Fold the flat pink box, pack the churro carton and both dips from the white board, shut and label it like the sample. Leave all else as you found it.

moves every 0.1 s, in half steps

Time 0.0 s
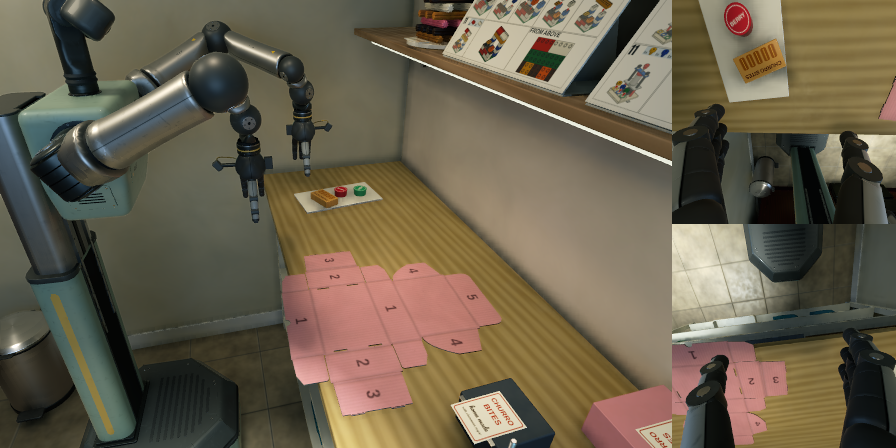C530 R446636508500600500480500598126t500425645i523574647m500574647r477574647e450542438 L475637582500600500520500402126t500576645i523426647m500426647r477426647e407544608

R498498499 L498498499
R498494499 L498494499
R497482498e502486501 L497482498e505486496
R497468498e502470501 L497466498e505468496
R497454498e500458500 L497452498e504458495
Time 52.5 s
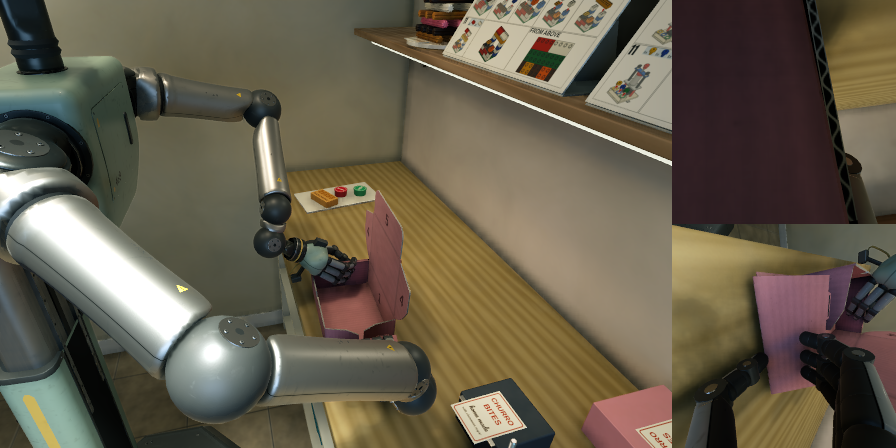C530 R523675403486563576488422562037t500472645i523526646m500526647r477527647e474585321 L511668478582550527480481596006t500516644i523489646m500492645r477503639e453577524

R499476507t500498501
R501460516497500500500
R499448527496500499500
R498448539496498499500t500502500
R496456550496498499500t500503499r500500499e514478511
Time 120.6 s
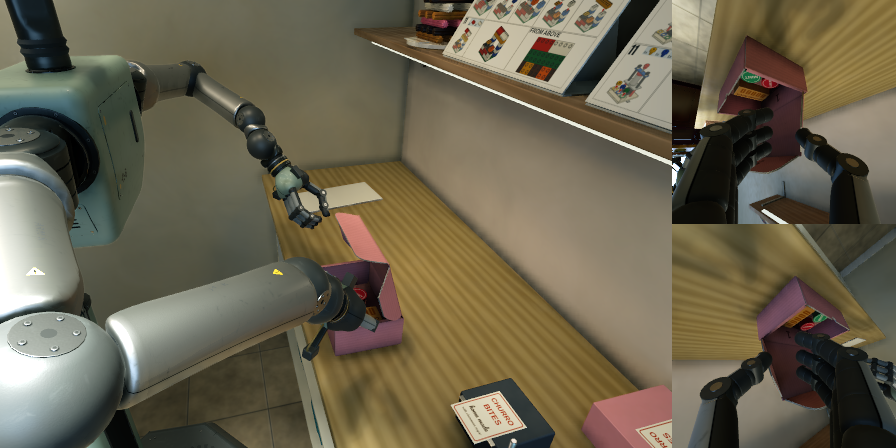C530 R510640402526572565414486549027t500477645i523521647m500522647r477521647e453561296 L491635487563567460564486575026t500523645i523479647m500479647r477479647e396568569

R544482544492482455500 L533510500
R531492535495488471500 L502500497498498499500
R509496515500496487500 L494496498
hold
hold
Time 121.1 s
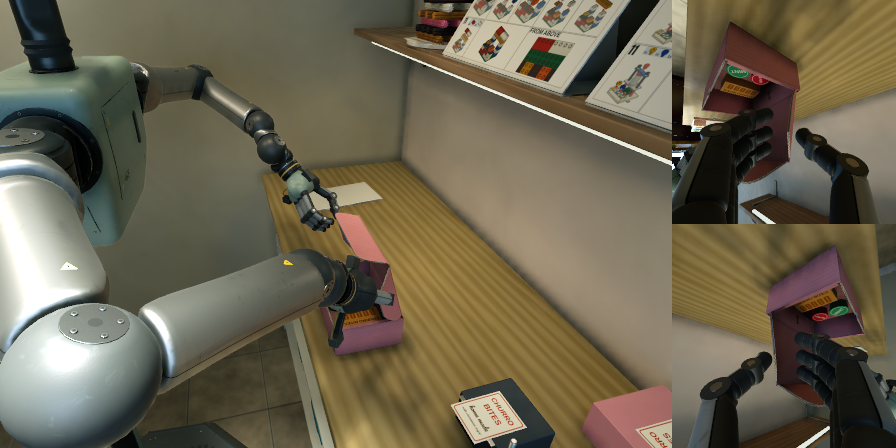C530 R518635410538566565409513539027t500477645i523521647m500522647r477521647e457563299 L498637487565565460561487578026t500523645i523479647m500479647r477479647e399569569

hold
hold
L498500499
L498500496
hold
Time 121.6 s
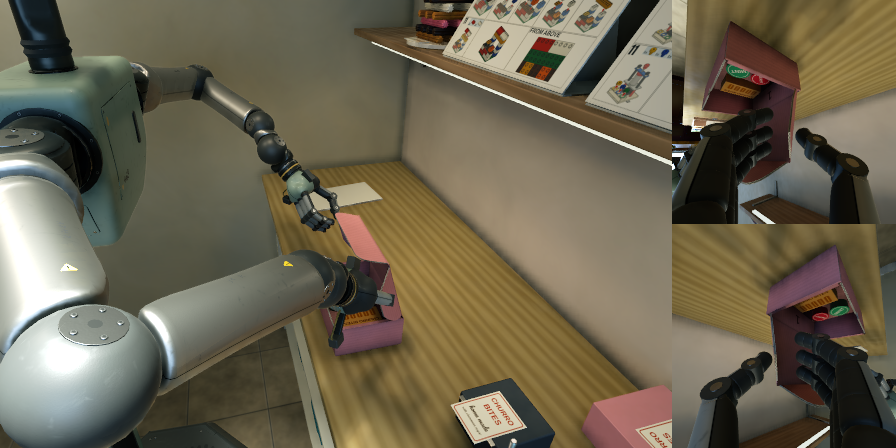C530 R519636410537566565409513540027t500477645i523521647m500522647r477521647e457563299 L498637487565565460561487578026t500523645i523479647m500479647r477479647e399569569

hold
hold
R519514515500498503500t500503500i500497500m500497500r500497500 L524510496500502503500t500498500i500503500m500502500r500503500
R538528530499494504500t500506500i500494500m500494500r500494500 L549524490499504507500t500496500i500505500m500505500r500505500
R543536536499496504500m500494500r500494500 L554532486t500496500i500505500m500505500r500506500e562514480
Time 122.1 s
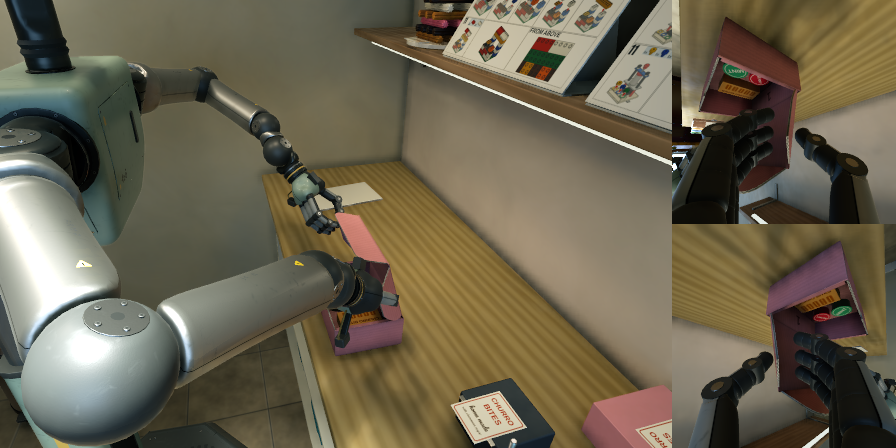C530 R522638413535567566408511538022t500479645i523519647m500519647r477519647e462564303 L503640485563567459562489577023t500521645i523481647m500481647r477481647e405571567

R532534530t500506500i500494500m500493500r500494500 L543532488t500496500i500506500m500505500r500506500
R512520517t500506500i500494500m500493500r500494500 L522518492t500496500i500506500m500505500r500506500
R499504504t500506500i500494500m500493500r500494500 Lt500496500i500506500m500505500r500506500
R496496499t500506499i500494499m500493499r500494499 L494496498t500496501i500506500m500506500r500506500
R497498500500500500500t500506499i500494499m500493499r500494499 L498500499t500496501i500506500m500506500r500506500
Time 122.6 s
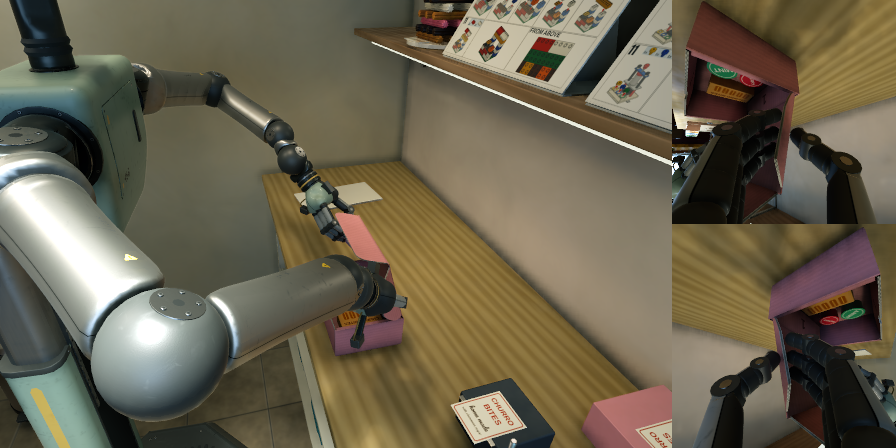C530 R527643417534567566408510537004t500487645i523510647m500509647r477510647e467566308 L509644484562567459563489577010t500516645i523489647m500489647r477490647e411573564

R503502502t500505500i500495500r500494500 Lt500495500i500506500m500506500r500506500
Rt500501500i500501500m500499500r500499500 L503502500t500494500m500506500
R500502503t500504498i500499499m500498499r500499499 L503502500t500494500
R498502503502502501500t500508496i500496498m500495498r500497498 L500502497497498500500t500497499i500503499m500501499r500502499
R494500508509518507500t500511494i500494497m500493496r500495497 L497500490488482503500t500493496i500505497m500503497r500505497
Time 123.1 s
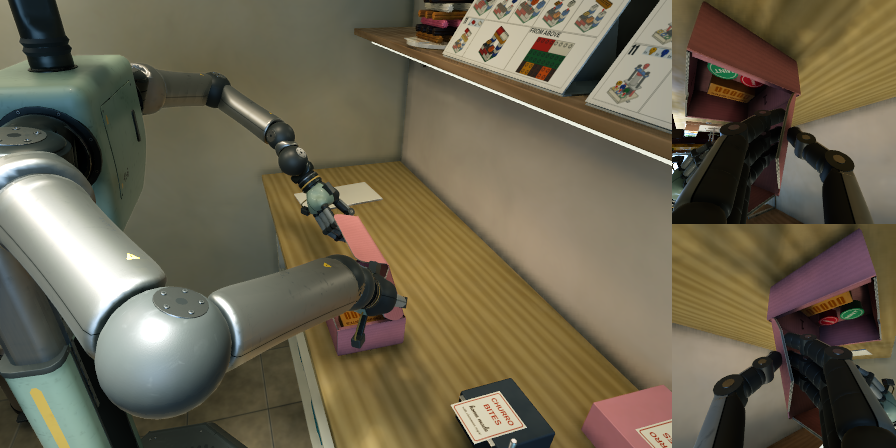C530 R528644418534567566408509538000t500490645i523508646m500507647r477507646e468566309 L510645483562567459562490578000t500512646i523494648m500494647r477494647e412574564

R490498513516536515500t500510495m500493497 L498498483479464504500t500489494i500507496m500506496r500507496
R488496519518546516500i500494498r500495498 L499496479476456504500m500506497r500507497
R487496520516546515500e507516511 L498496476476454504500m500505498
R486498522519546512500t500510496e509520515 L500498474478454503500
R487500523519546508500e509528517 L500498474478454498500
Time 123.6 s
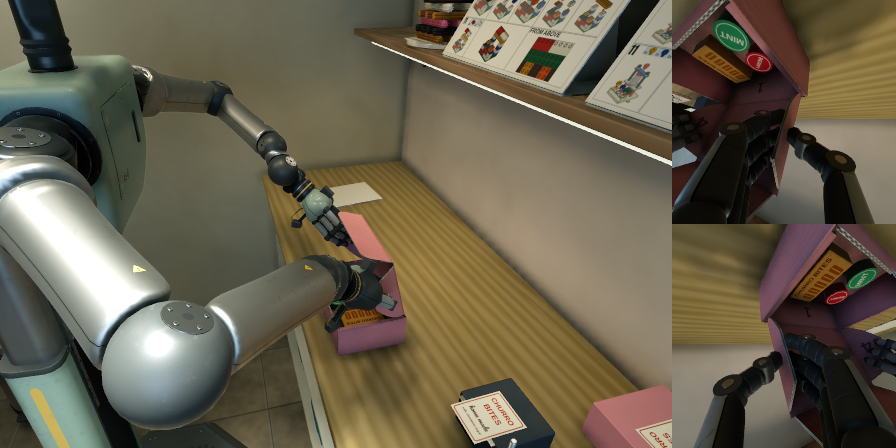C530 R526644421548563560426492567000t500490644i523507646m500506646r477506646e468571310 L510645479572563470532508594000t500511645i523494646m500495646r477495647e414580562

R487502523520546503500e510536523 L499500472481454492500
R486504522518542499500 L498502470484458488500
R479510514516526489500 L488510476491474483500
R475516503512510481500 L479516484499490479500e492556478
R472522496508500473500 L475522490505500474500e482564474
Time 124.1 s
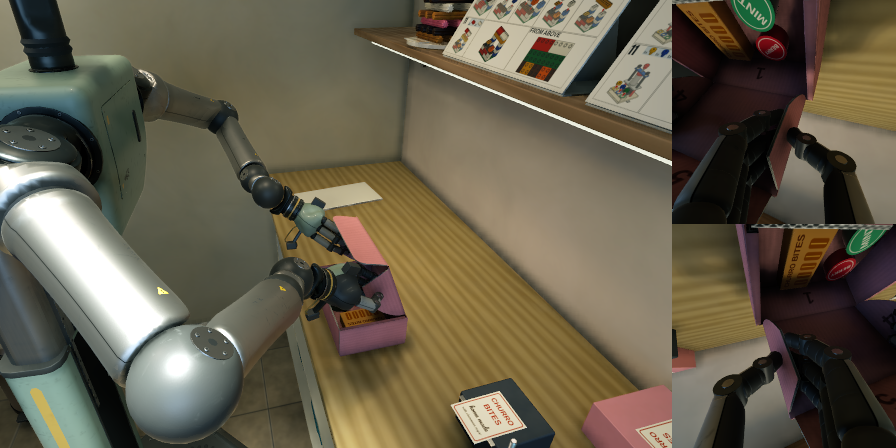C530 R522646425569551551452479585000t500490644i523508647m500506647r477505646e467582313 L509647474585551489501521598000t500511645i523494647m500495646r477496646e416593556

R472528496506498469500 L475528490509502469500e480576464
R474532495506498467500i500492496 L474534495511502466500e481576460
R478536493505496464500 L477538497513504467500
R481534492503494464500 L480538500516506469500
R485528493499492469500 L484530501518506474500
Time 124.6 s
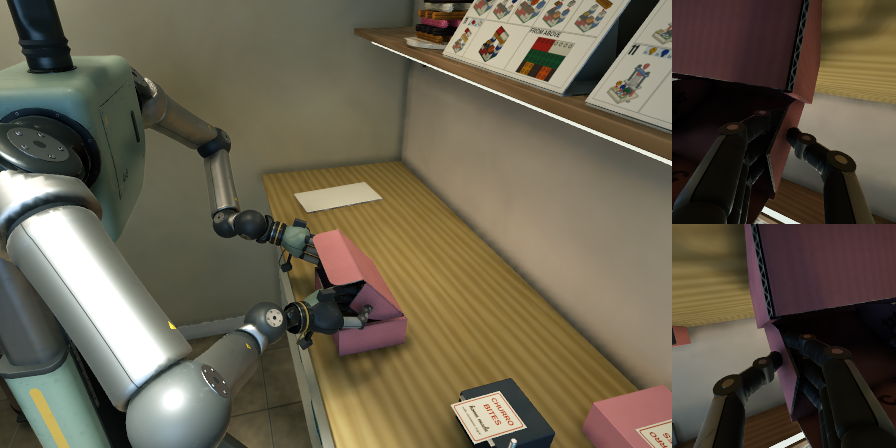C530 R517654423579527555446490584000t500490644i523508647m500506647r477505646e462599318 L503654473596526490507510599000t500511644i523494647m500494646r477496646e411610547

R490518497497494478500 L490522500514506483500
hold
hold
Lt500490496i500508497r500505498
L496502499t500495498i500504499m500502499r500502499
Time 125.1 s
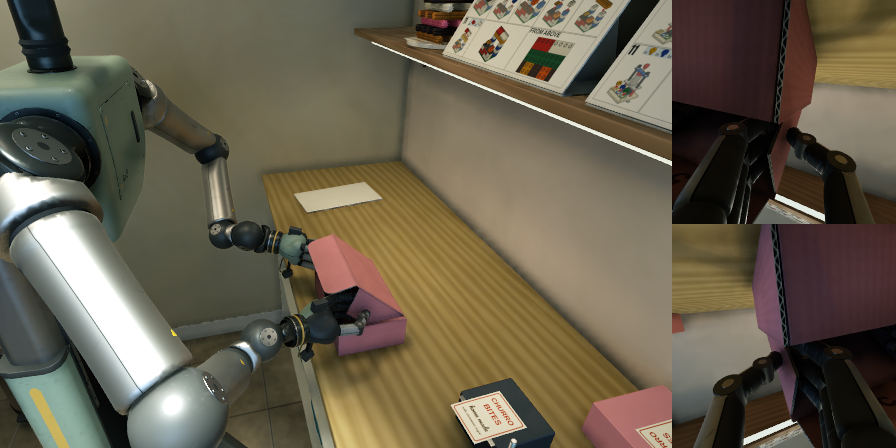C530 R516656423581519556444496583000t500490644i523508647m500506647r477505646e461602320 L502657473598519489510504599000t500511644i523494647m500494646r477496646e410612545

R497500500 L496502499500500500500t500501500i500499500m500499500r500500501
L496500499r500499500
R498500499 L496498499m500499500
L494496501t500501500i500498500m500499500r500499499
R498500499 Lm500498500r500498500
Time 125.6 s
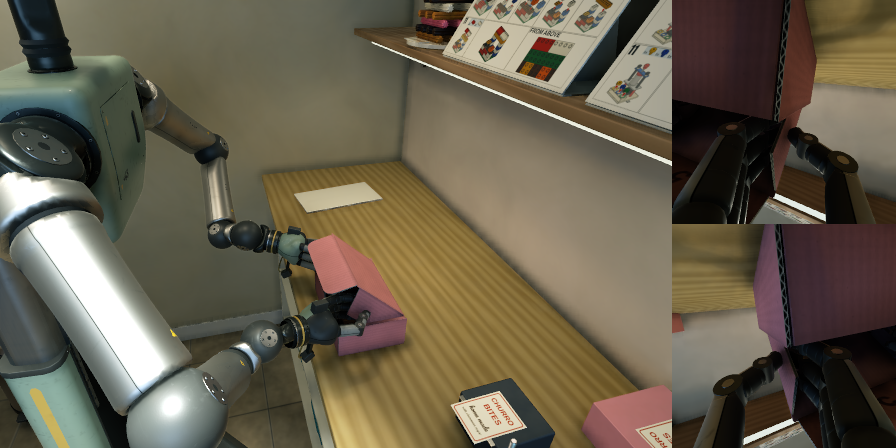C530 R516656422580519556443496582000t500490644i523507646m500506647r477506646e461602320 L502657473598519489510504599003t500514645i523492647m500493646r477494647e409612545

Re508494503 L496496502t500505500i500494500m500494500r500494500
L494496501t500510500i500490500m500490500r500489500
L480496497t500512500i500487500m500487500r500486500
R497500500 L460496489t500512500i500487500m500487500r500486500
L428492479t500507500e457522494
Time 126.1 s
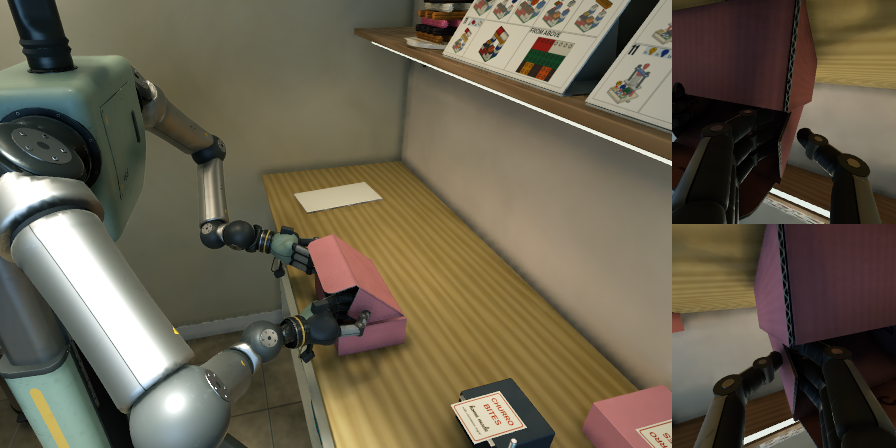C530 R516656422580519556443496582000t500490644i523507646m500506647r477506646e461601320 L496656472598519489510504599030t500526645i523478647m500478646r477478647e407613545

L402488479500502500500t500503500e421528497
L403484513505508504500e417486534
L421478553514516508500e437426575
L459464569522528514500
L490452568527538521500
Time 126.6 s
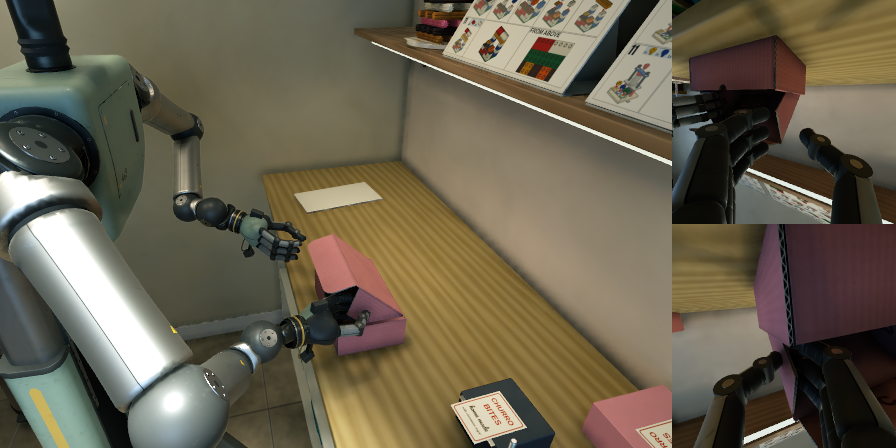C530 R516656422580519556443496582000t500490644i523507646m500506647r477506646e461601320 L476649480593530477526494596034t500527645i523475647m500475646r477475647e389601558

L510446543528538522500
L520444520527536521500
L525444504524536521500
L526446500526534522500
L527448498527534521500
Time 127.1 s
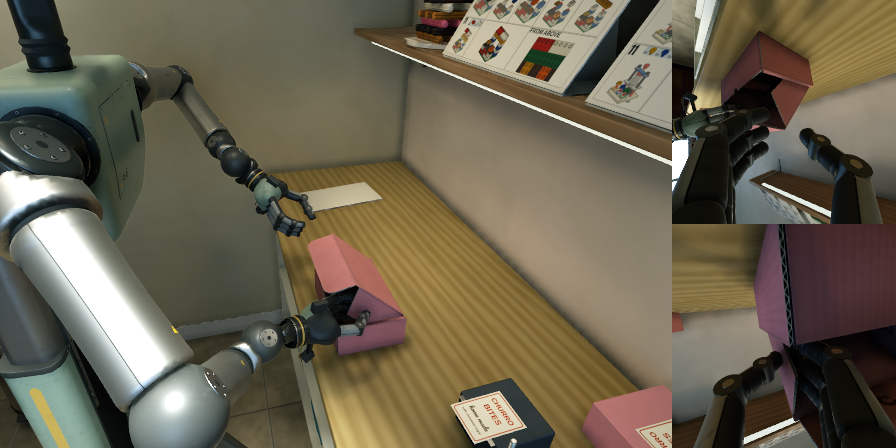C530 R516656422580519556443496582000t500490644i523507646m500506647r477506646e461601320 L482636484574554459558480579035t500527645i523475647m500475646r477475647e383570570

L532454482528536522500
L541454454529538525500
L548458431532538525500e667484471
L552462411533540526500
L552472398532538525500
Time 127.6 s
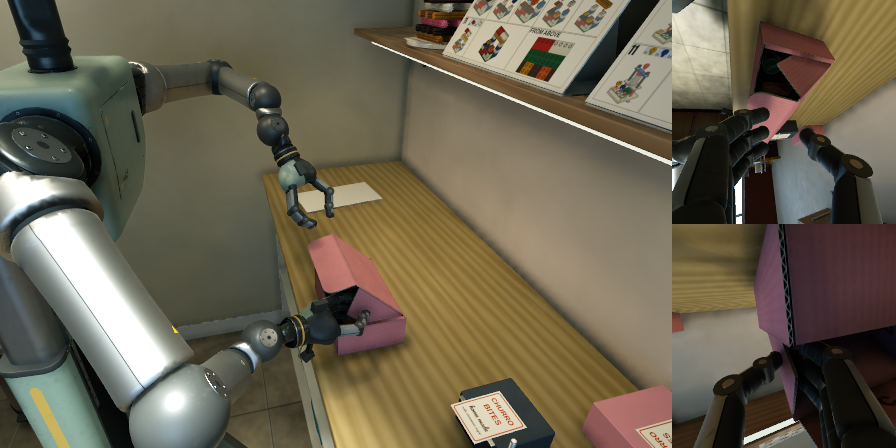C530 R516656422580519556443496582000t500490644i523507646m500506647r477506646e461602320 L492626470547576456584477550035t500527645i523475647m500475646r477475647e416565564

L546492389524530518500
Rt500509496m500492496 L540510387519522515500
L537518387516520512500
L531520402513516510500e592488394
L519524434506508505500
